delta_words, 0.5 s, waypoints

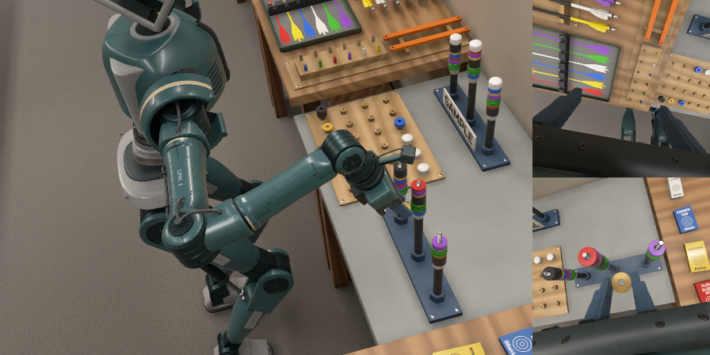R 100 1020 867, 47 87 11, 21 1 -98, 28. L 26 873 1670, 0 100 0, 21 0 -98, 110. Base. Camera 2049, -11 72 69, 99 16 0

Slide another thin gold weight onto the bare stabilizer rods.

R right 59 down 2 near 58 tipaway 0 close 11 L right 0
